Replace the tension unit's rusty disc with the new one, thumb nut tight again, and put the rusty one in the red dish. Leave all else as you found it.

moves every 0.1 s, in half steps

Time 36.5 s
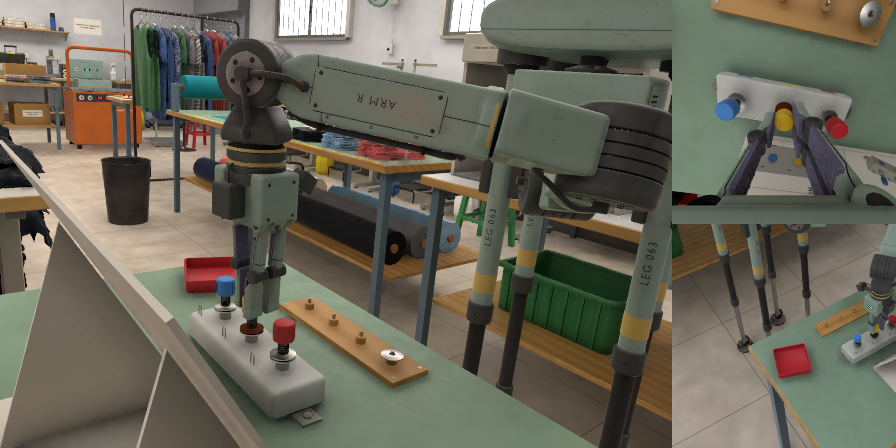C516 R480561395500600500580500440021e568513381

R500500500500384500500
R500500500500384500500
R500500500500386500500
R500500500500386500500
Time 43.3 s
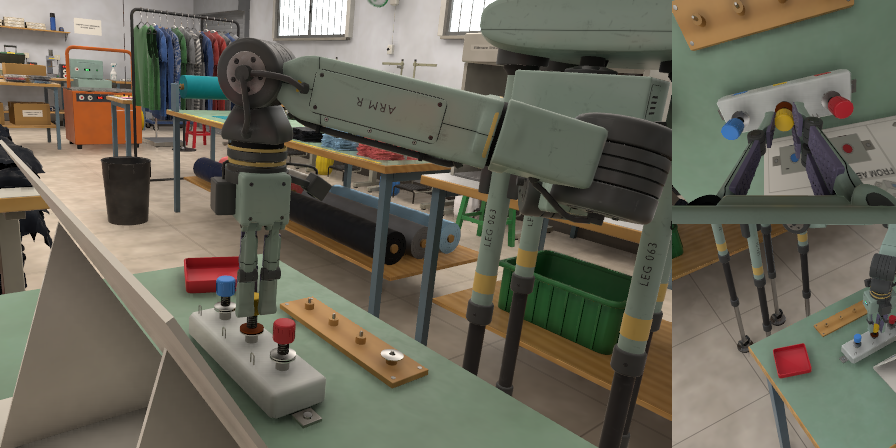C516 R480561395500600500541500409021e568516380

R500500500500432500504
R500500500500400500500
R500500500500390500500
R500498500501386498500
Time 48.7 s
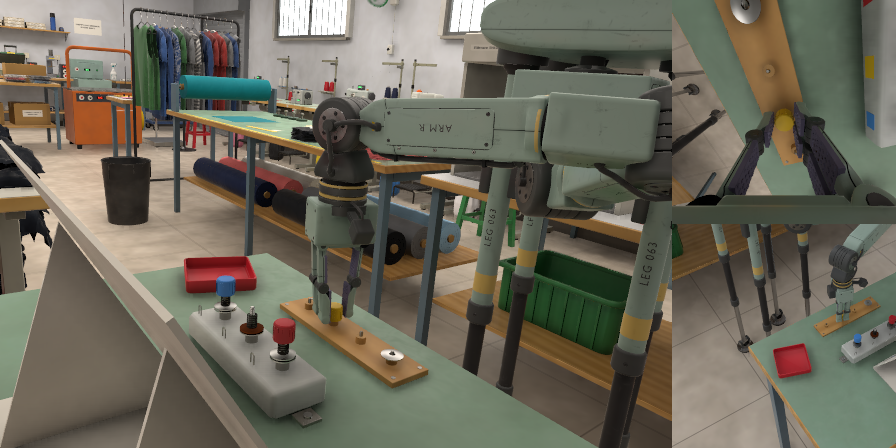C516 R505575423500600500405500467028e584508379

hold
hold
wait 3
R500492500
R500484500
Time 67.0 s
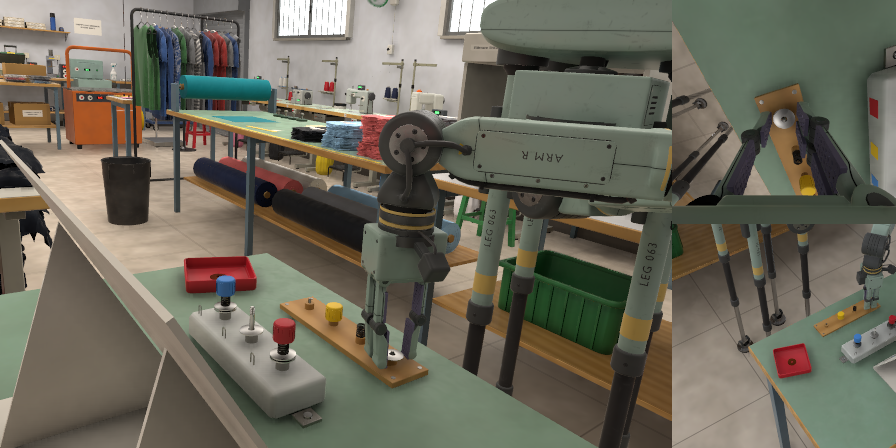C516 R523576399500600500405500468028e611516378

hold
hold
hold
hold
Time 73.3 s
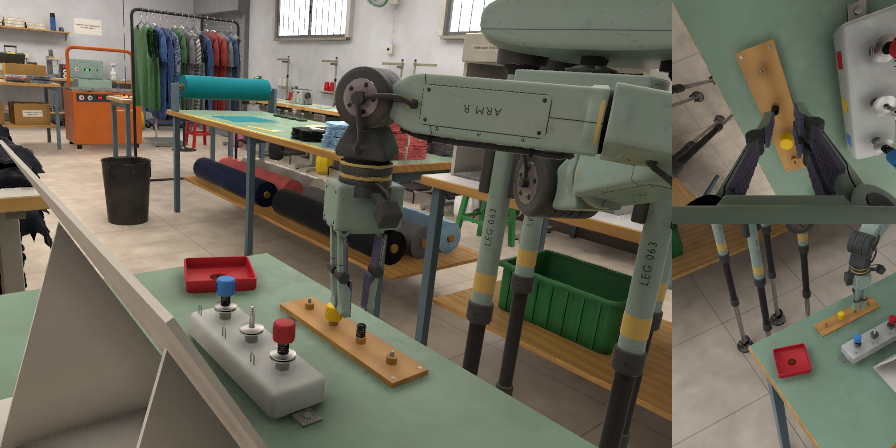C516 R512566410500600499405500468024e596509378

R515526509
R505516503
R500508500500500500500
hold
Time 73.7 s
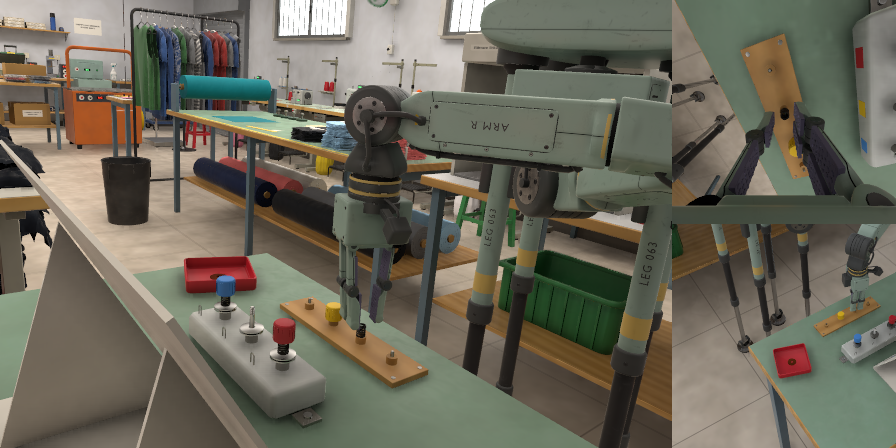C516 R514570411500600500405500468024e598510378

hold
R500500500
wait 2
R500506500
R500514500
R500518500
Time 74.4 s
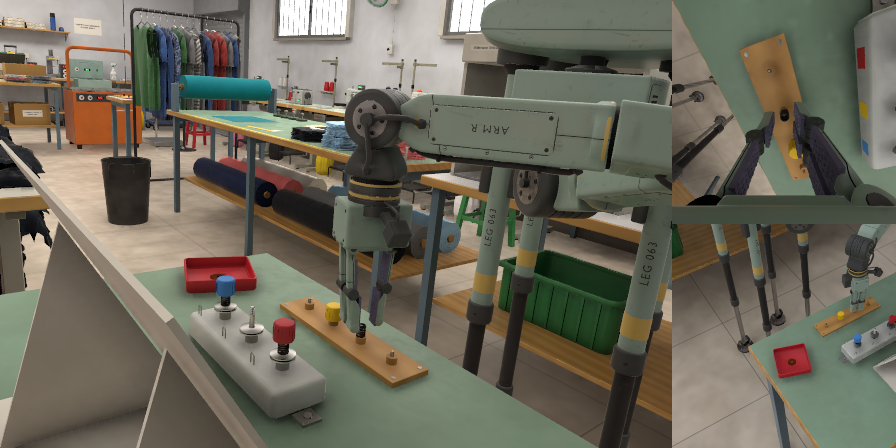C516 R514572411500600500405500468024e598511378

R500518500
R500514500
R500508500
R500504500
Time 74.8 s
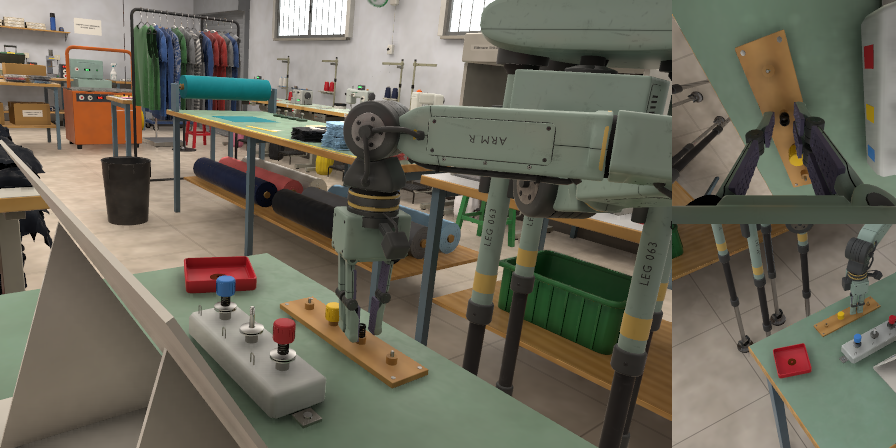C516 R514575411500600500405500468024e598512377

hold
R500500500500500500483
hold
hold
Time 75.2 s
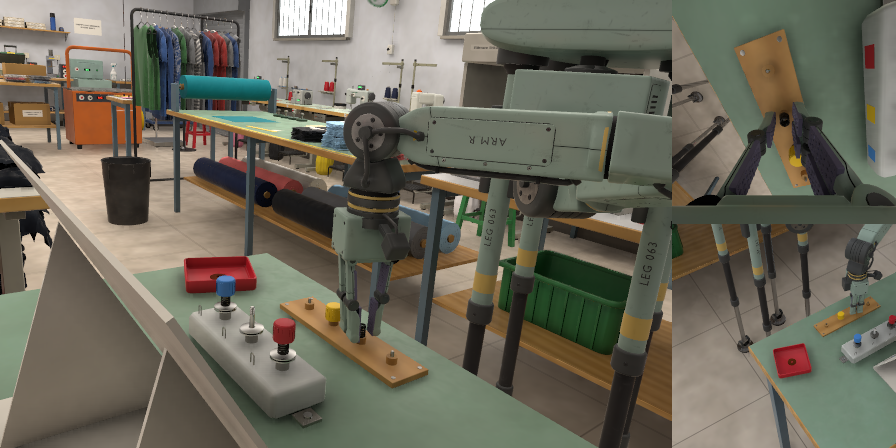C516 R514575411500600500405500468021e598512377

hold
hold
hold
R500498500500500500497
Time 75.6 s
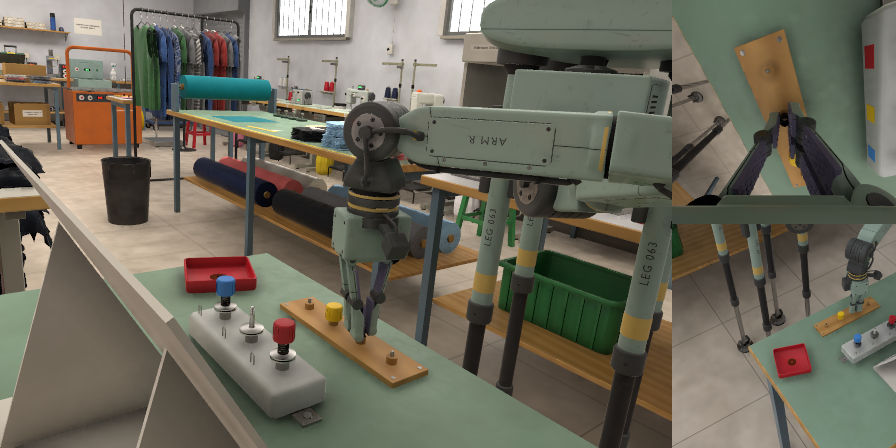C516 R514575411500600500405500468010e598512377

R500492500500500500497
R500486500
R500480500
R491474496
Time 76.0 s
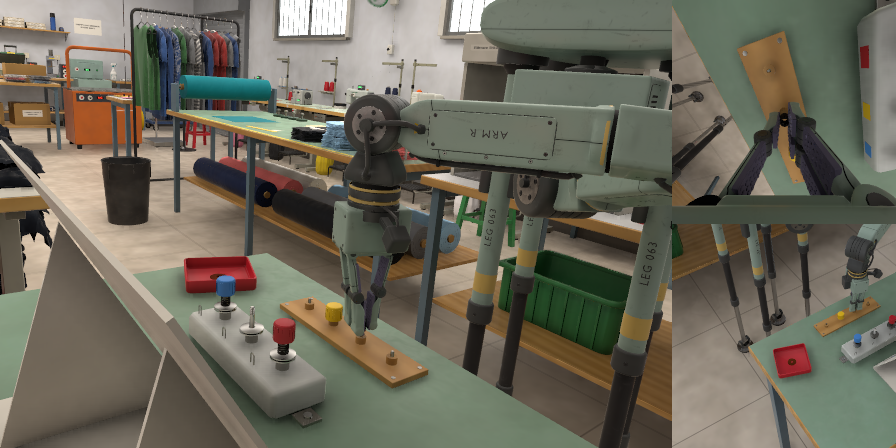C516 R514572411500600500405500468010e598511378

R476464489
R455456479
R437456470e446490503
R426460465
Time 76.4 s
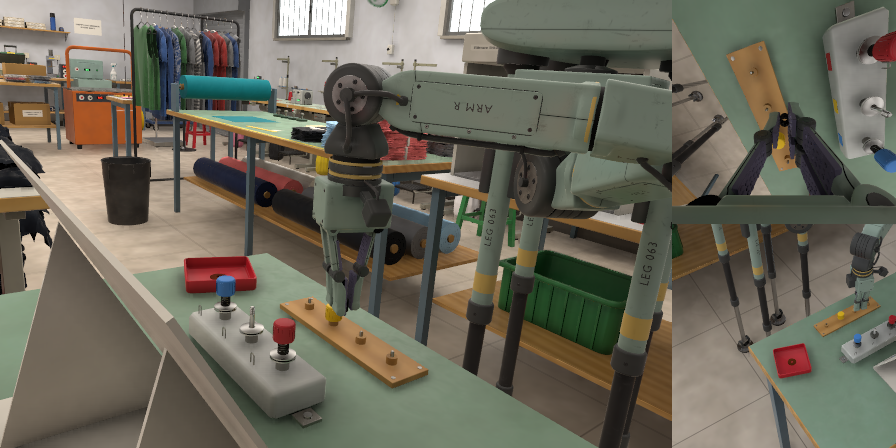C516 R505564407500600500405500468010e591508379

R418464462
R417468461
R417474461
R428486466
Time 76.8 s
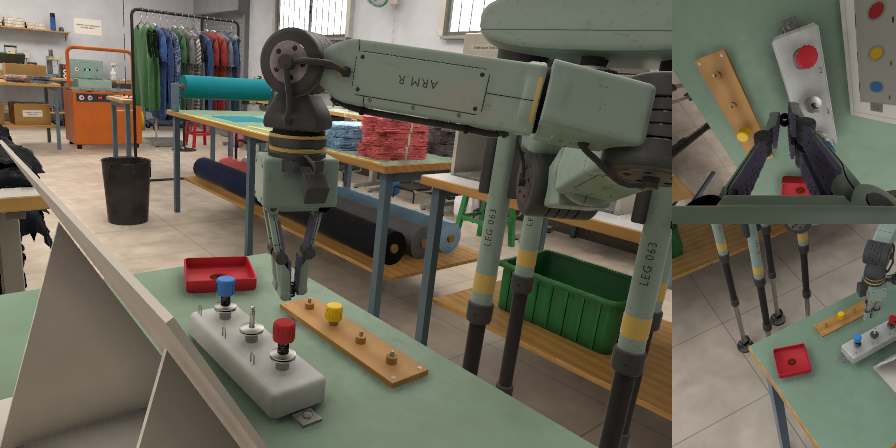C516 R488557399500600501405501468010e576506381

R444500474
R466510484
R484514492
R496512498
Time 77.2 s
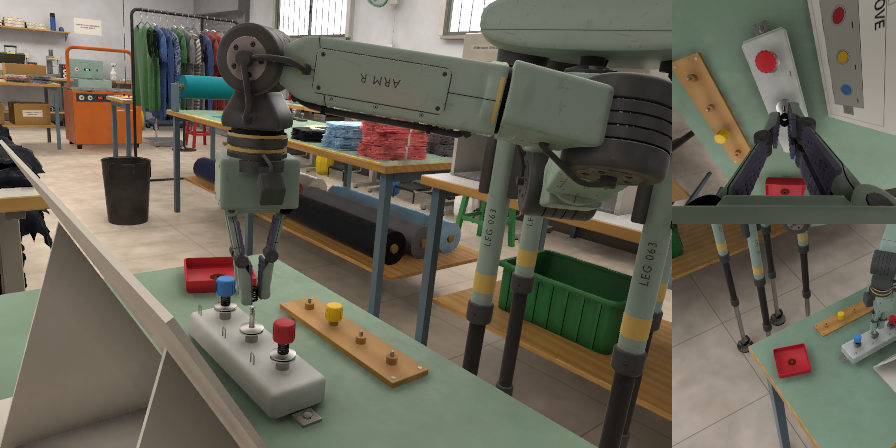C516 R480558395500600500405500468010e569507382

hold
hold
hold
R500502500
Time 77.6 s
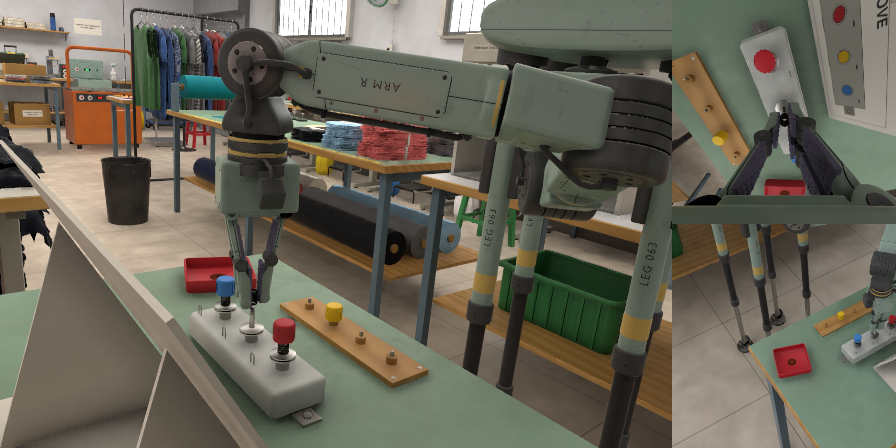C516 R480559395500600500405500468010e569507382

R500506500
R500510500
R500510500
R500514500
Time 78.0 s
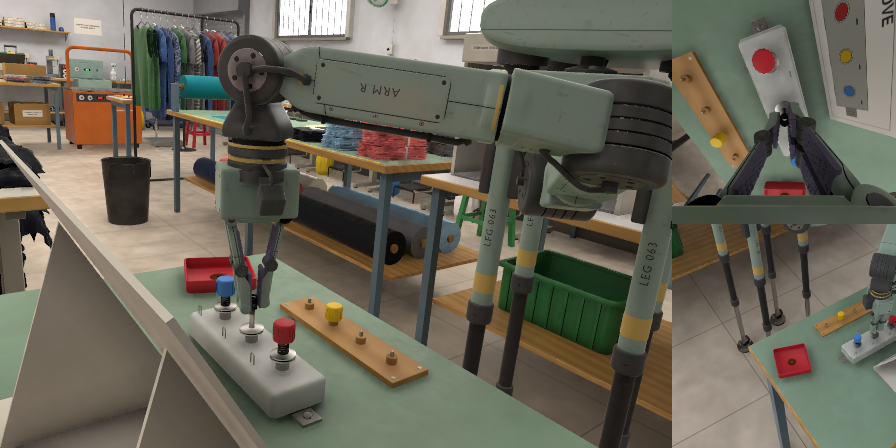C516 R480560395500600500405500468010e569508382

R500518500
R501522498
R501520498
R500516500
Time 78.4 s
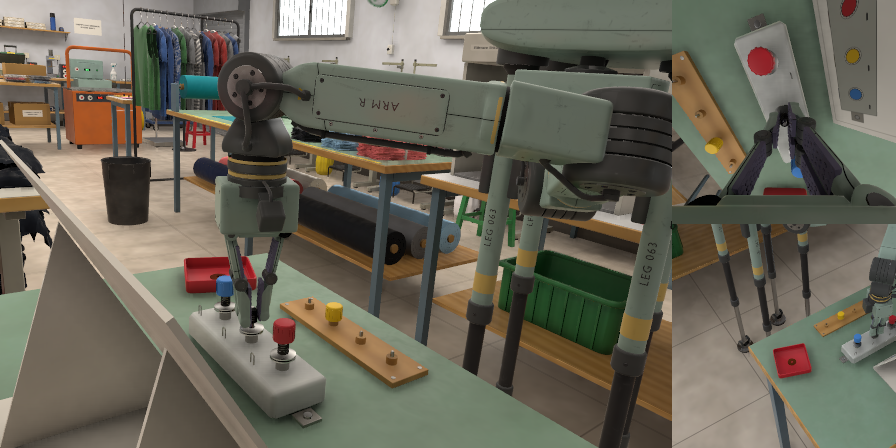C516 R480565395500600500405500468010e569510381

R500510500
R500506500
hold
hold
hold
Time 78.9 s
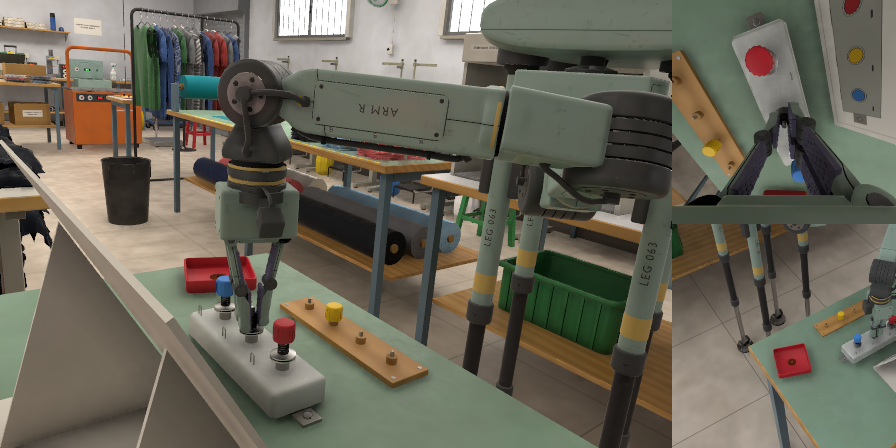C516 R480566395500600500405500468010e569511381

R500500500500500500514
hold
hold
hold
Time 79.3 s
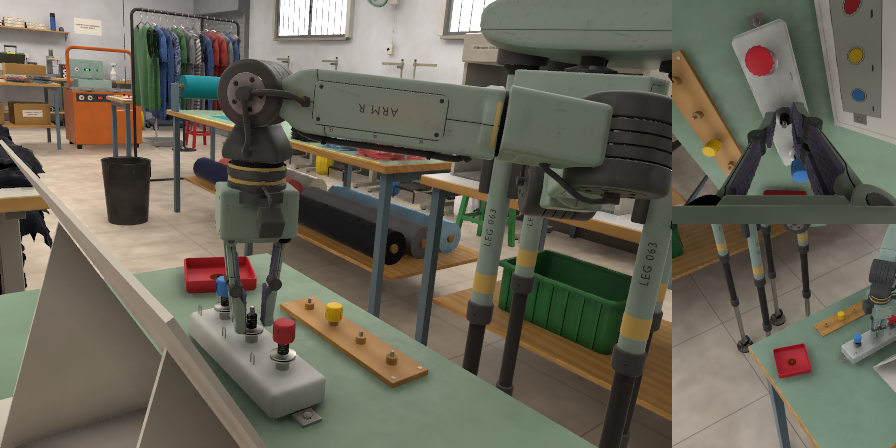C516 R480566395500600500405500468024e569511381

hold
hold
R500494500
R500484500
R500474500
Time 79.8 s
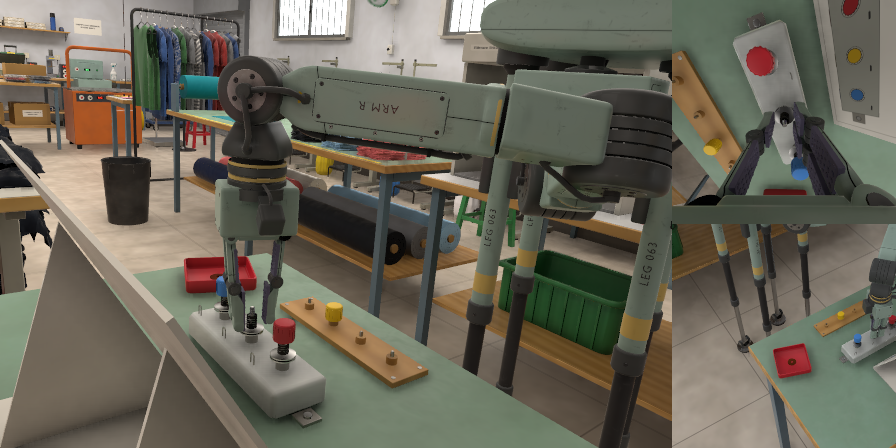C516 R480565395500600500405500468024e569510381

R500464500
R508466511500500500511
R523474526
R539486545e529496494
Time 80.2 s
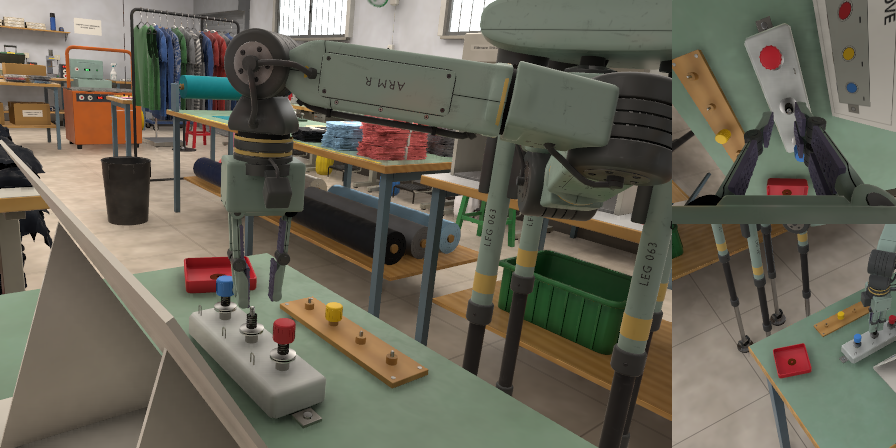C516 R481559397500600500405500468027e571506382

R551500557e536498493
R559514567e539500492
R561520568
R559526567
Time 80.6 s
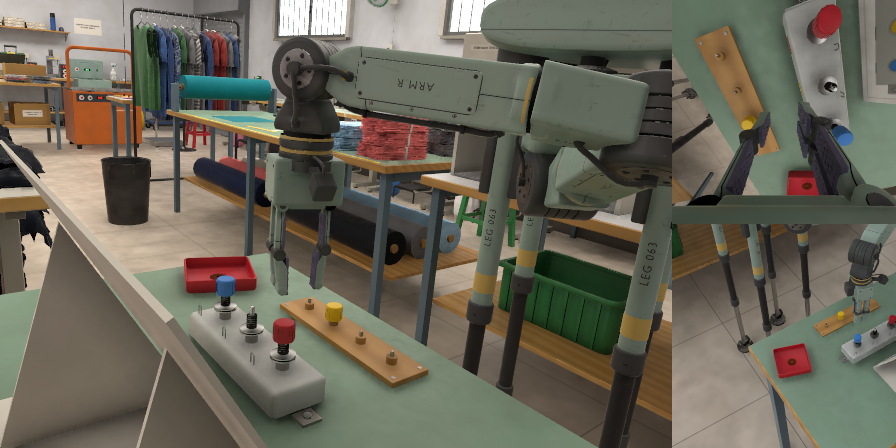C516 R492559409499600499405499468035e579506380

R558532565
R550534554
R533534538
R518530522
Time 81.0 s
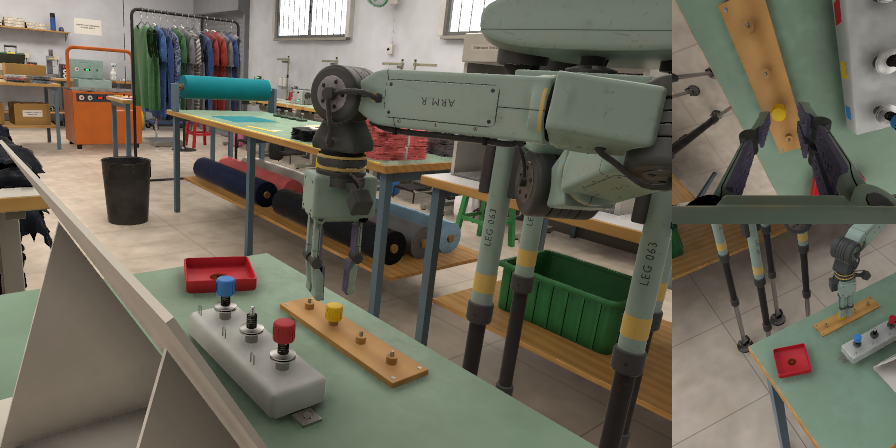C516 R504566422499600499405499468035e584506380

R507522510
R503512504
hold
hold
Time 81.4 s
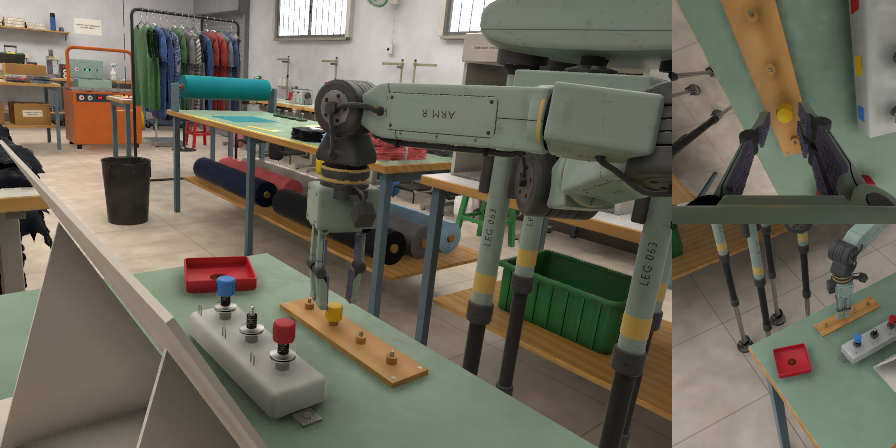C516 R505569423500600500405500468035e584508379

hold
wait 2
R499508497
R499516497
R501522498
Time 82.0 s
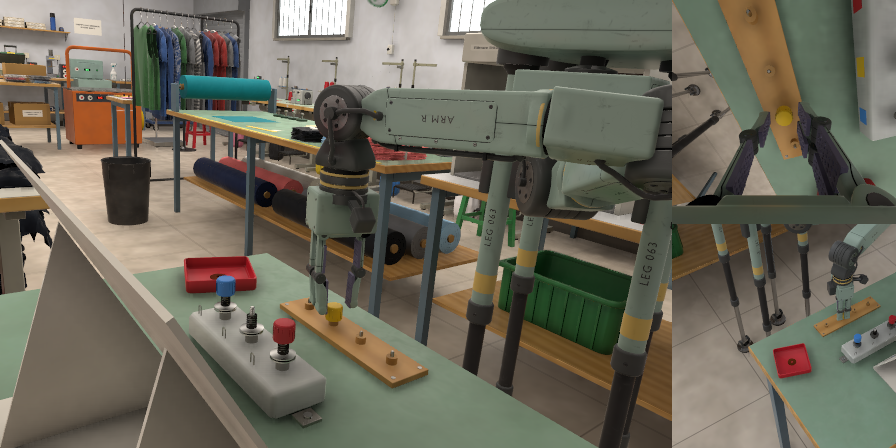C516 R505572423500600500405500468035e584508379

R500524500
R500518500
R500510500
hold
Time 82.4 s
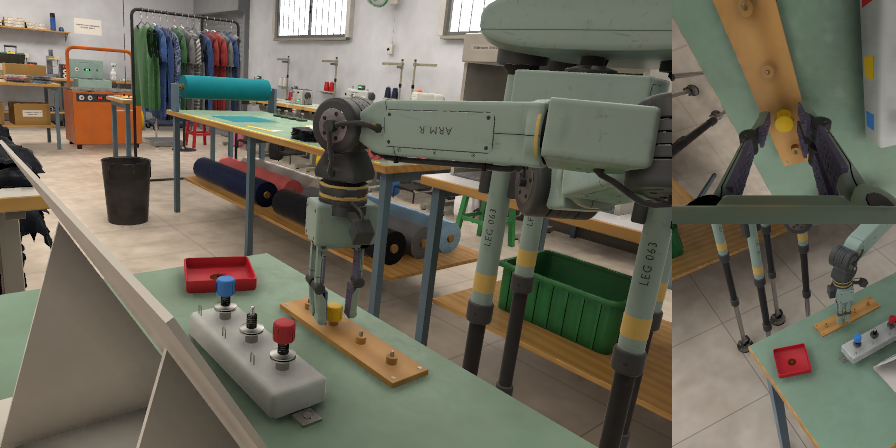C516 R505575423500600500405500468035e584510378

hold
R500500500500500500477
hold
hold
hold
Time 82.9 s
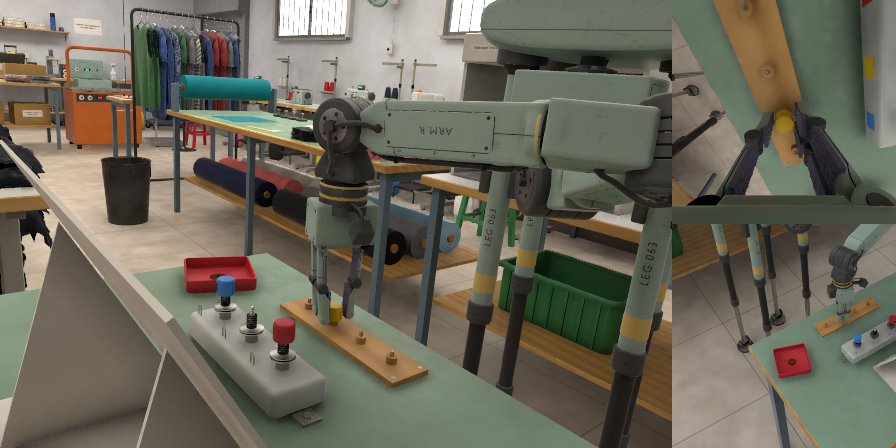C516 R505575423500600500405500468022e584510378

hold
hold
hold
hold
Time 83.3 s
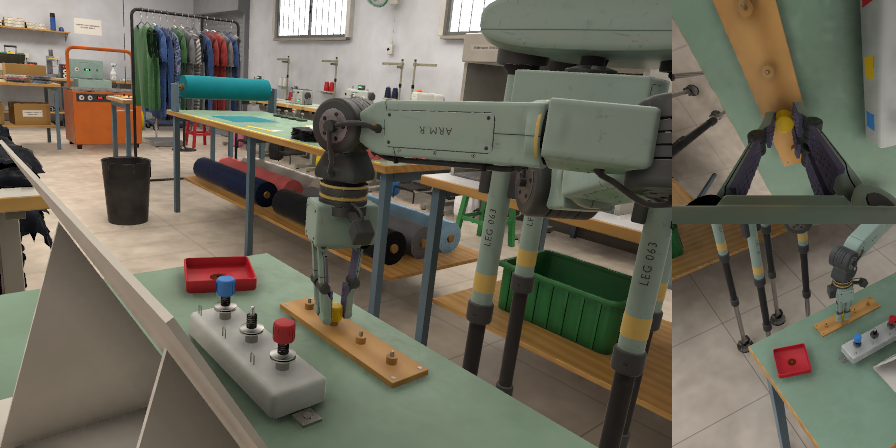C516 R505575423500600500405500468021e584510378

R500498500
R500494500
R500490500
R500484500
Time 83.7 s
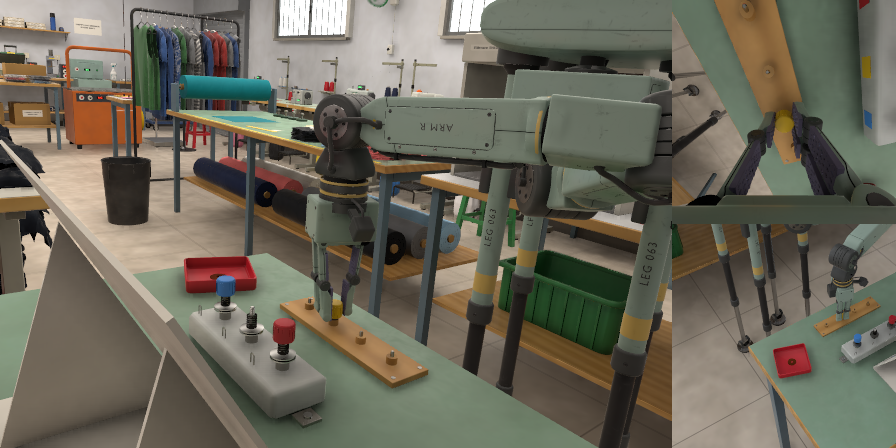C516 R505574423500600500405500468021e584509379

R498478499
R488468488
R473460472
R459456455e482492505
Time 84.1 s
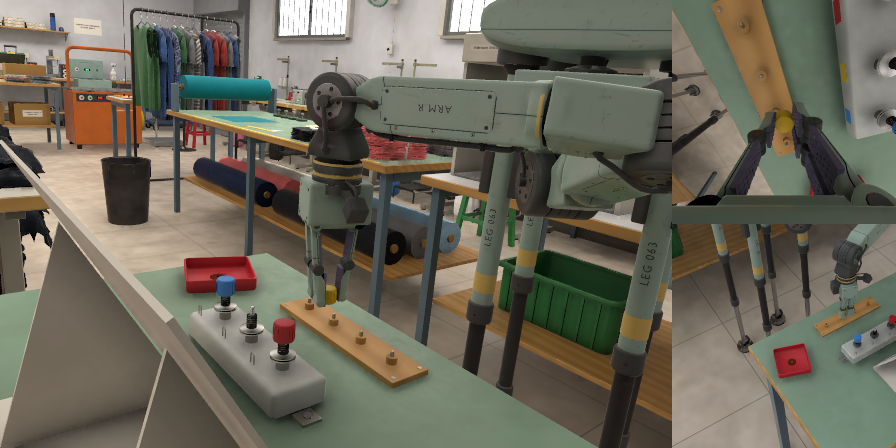C516 R501566419500600500405500468021e583507379

R448456441e473496505
R442460435e469498505
R440466434
R440472434
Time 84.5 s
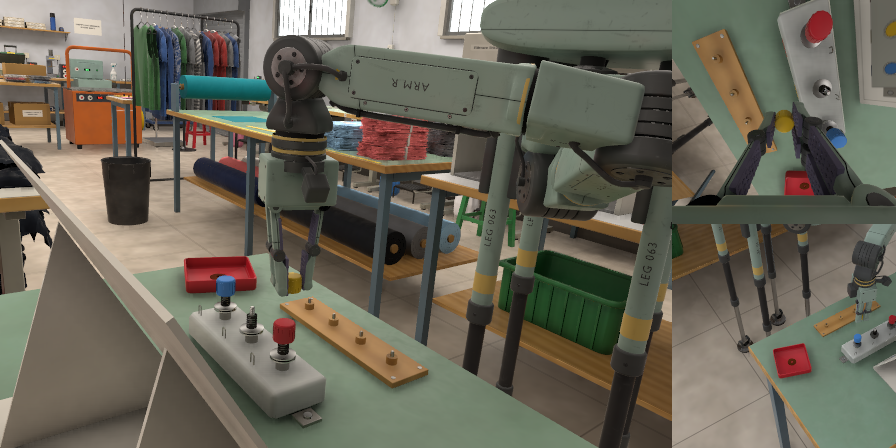C516 R491559407500600501405501468021e577506381

R444480436
R454494448
R467506462
R481514480
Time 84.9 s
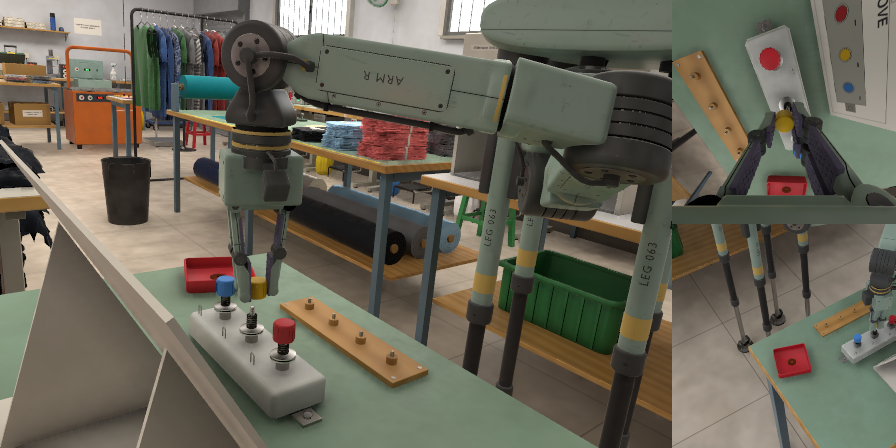C516 R481557396500600501405500468021e570507382

R493514492
hold
hold
hold
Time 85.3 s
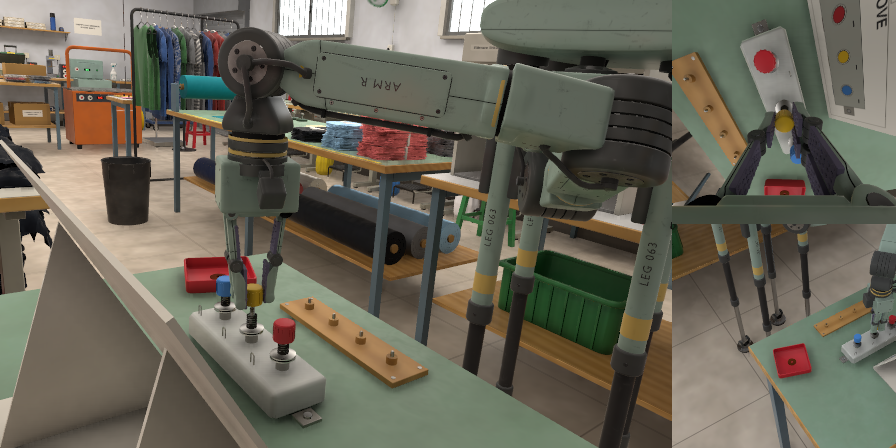C516 R480559395500600500405500468021e569507382

R501504498
R501508498
R501510498
R500510500
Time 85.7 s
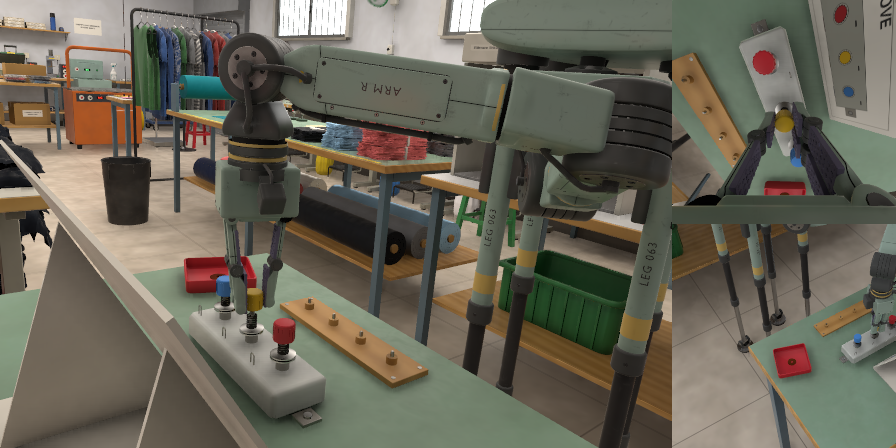C516 R480560395500600500405500468021e569508382

R500508500
R500508500
hold
hold
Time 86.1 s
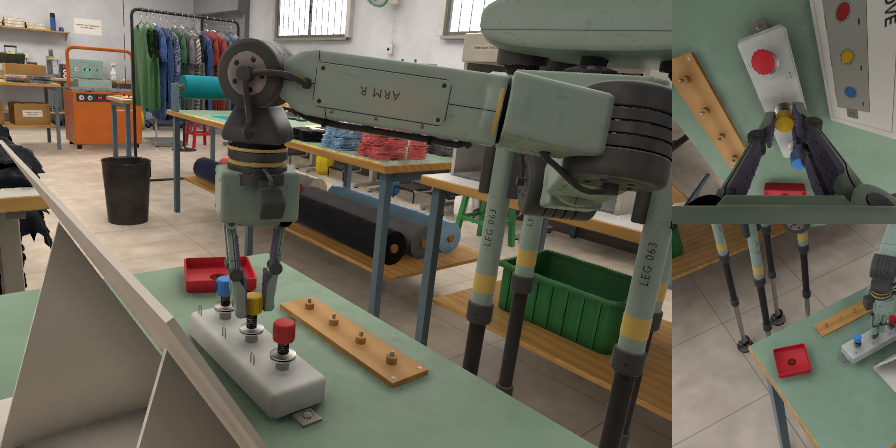C516 R480561395500600500405500468021e569509382

R500502500500516500500
R500502500500536500500
R500502500500568500500
R500502500500594500500
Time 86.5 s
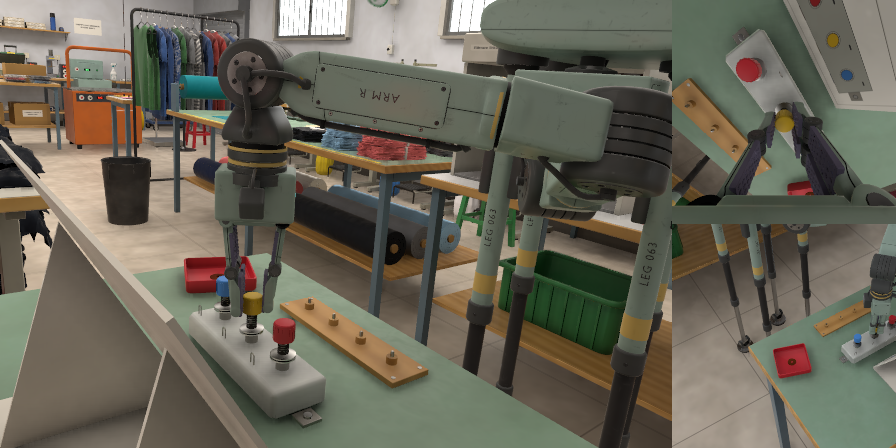C516 R480561395500600500400500502021e569510381

R500502500500610500500
R500502500500614500500
R500502500500614500500e494526495
R500502500500614500500
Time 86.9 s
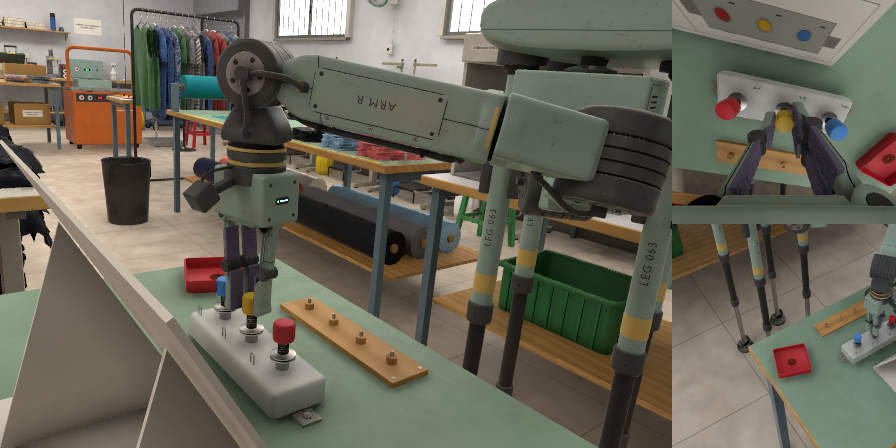C516 R480561395500600500425500566021e568514380

R500502500500614500500
R502502501500616500500
R502502501500616500500e504496500
R502502501500612500500
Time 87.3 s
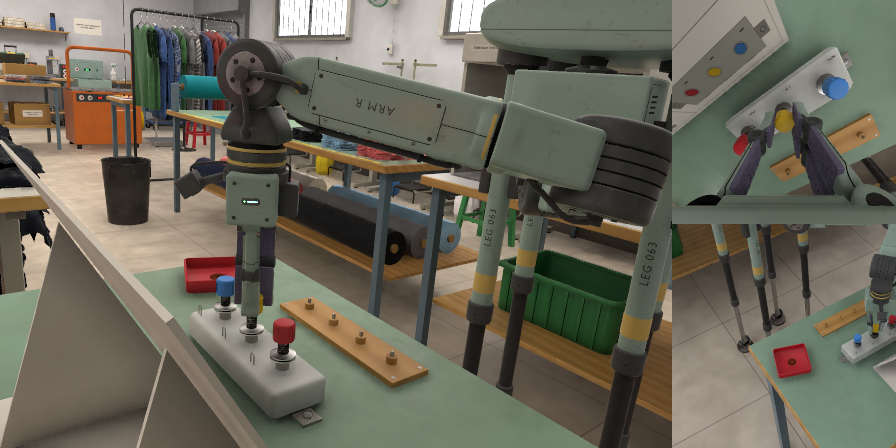C516 R480561395500600500498500600021e568516380

R500502500500612500500
R500502500500614500500
R500500500500614500500e500500500
R501500498500614500500e501484503
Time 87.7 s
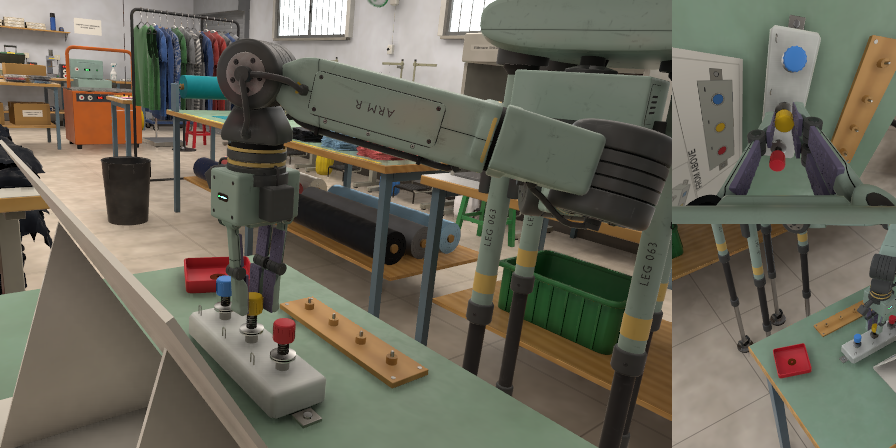C516 R480561395500600500578500563021e568517380

R501500498500612500500
R501500498498612499500
R501500498498612499500
R501500498500614500500e502494501
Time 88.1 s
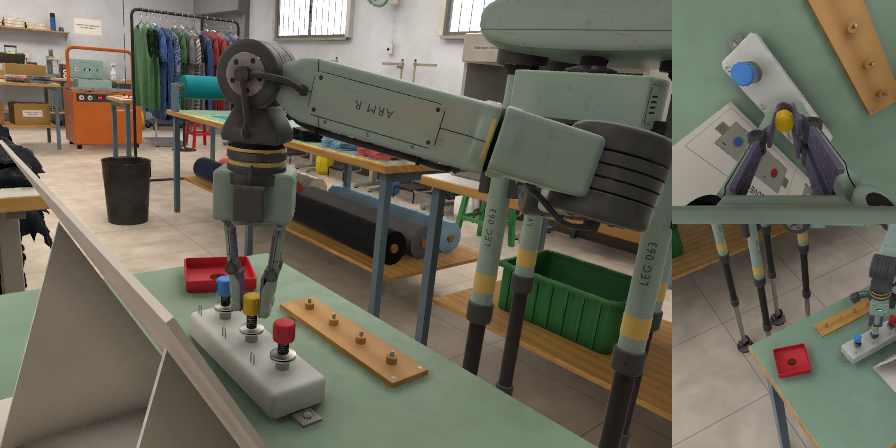C516 R480561395500600500600500497021e567518380

R501500498500612500500e501484503
R501500498498612499500
R501500498498612499500
R501500498500614500500
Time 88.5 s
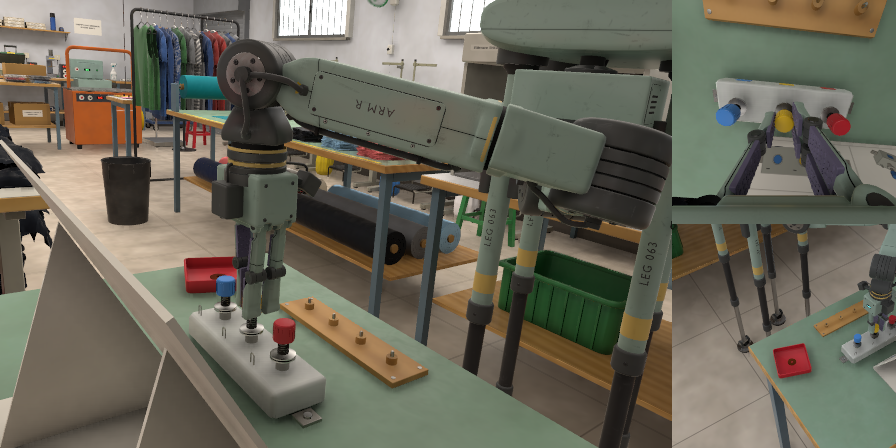C516 R480561395500600500567500425021e568517380

R500500500500614500500
R500500500499608502500
R500500500499566502500
R500500500500526500500
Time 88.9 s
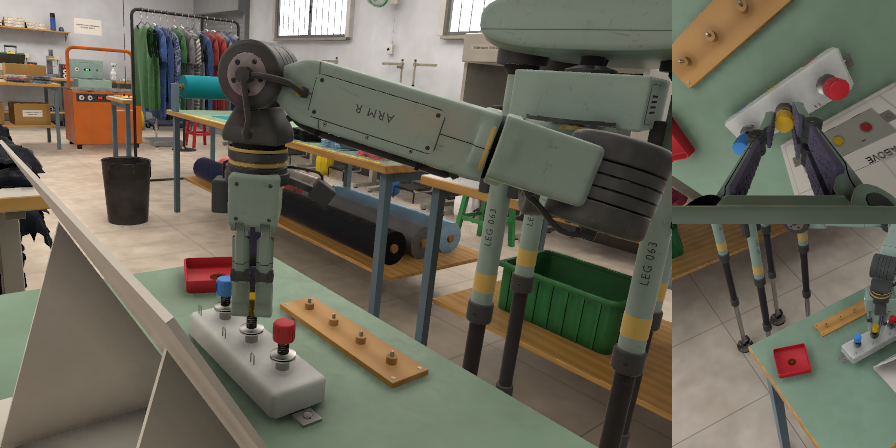C516 R480561395500600500502500400021e567520379

hold
hold
R500500500498498499510
R500500500500498500507
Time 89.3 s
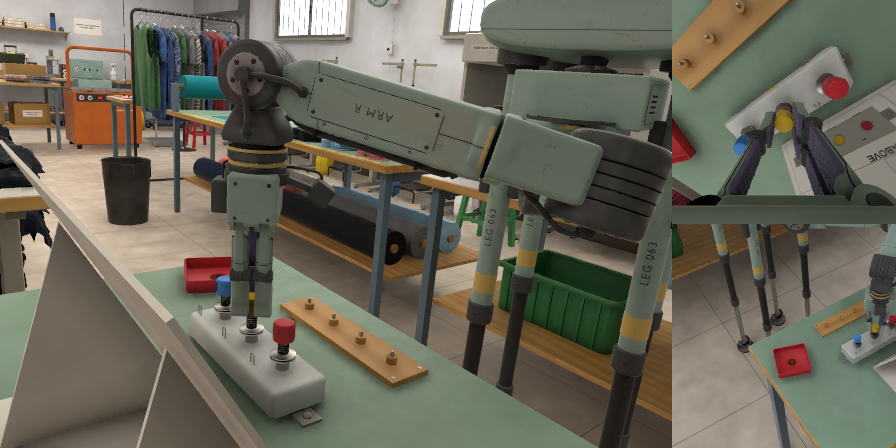C516 R480561395500600500502500400023e567520379

R500500500500500500500
hold
R498500499500492500500
R498500499500454500500
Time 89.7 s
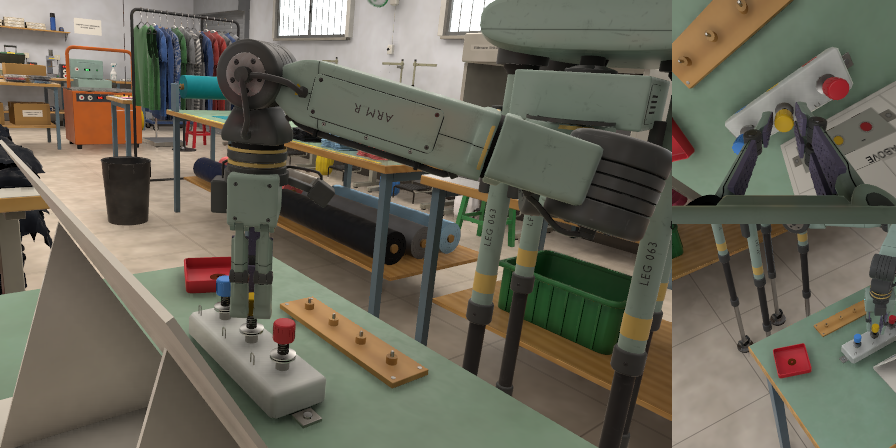C516 R480561395500600500507500400028e567520380

R500500500500414500500
R500500500500390500500
R500500500500386500500
R500500500500384500500
